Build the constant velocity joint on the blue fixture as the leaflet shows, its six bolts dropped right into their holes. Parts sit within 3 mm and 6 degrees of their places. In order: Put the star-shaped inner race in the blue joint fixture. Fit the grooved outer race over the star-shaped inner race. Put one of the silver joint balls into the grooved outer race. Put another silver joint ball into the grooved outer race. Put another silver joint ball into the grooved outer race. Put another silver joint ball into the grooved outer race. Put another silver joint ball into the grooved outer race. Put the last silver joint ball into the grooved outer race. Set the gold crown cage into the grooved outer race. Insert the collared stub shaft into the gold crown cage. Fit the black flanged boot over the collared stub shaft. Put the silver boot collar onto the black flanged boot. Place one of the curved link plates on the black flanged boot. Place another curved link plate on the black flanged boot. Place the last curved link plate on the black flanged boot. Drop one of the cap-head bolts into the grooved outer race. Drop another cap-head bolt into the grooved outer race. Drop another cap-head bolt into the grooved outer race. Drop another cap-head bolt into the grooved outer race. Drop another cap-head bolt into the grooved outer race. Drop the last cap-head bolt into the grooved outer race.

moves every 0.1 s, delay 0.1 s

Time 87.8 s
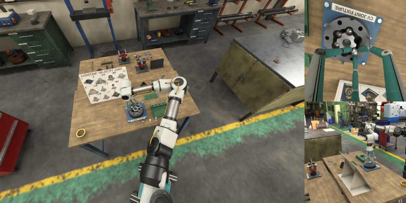C557 R453728386500600500400500500021t500482699i513508699m486508699e542636367 E424556

Rt500498499i502501499m498501499
Rt500496500i506503500m495503500
Rm495503501
hold
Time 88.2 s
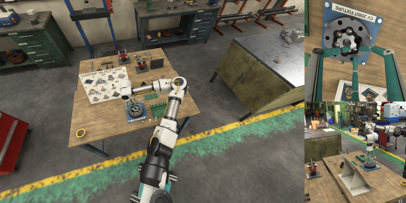C557 R454728386500600500400500500030t500478699i518511699m482510699e542636367 E424556

Ri502501500
Rt500499501m499501500
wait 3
R501489498
R501479498
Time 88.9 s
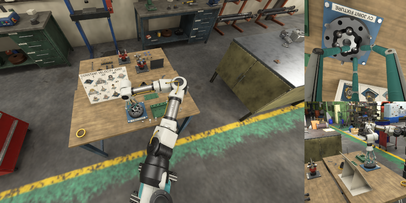C557 R454727386500600500400500500034t500477700i520512699m480512700e542636367 E424556

R501471499
R501470499
R501478499
R500487499
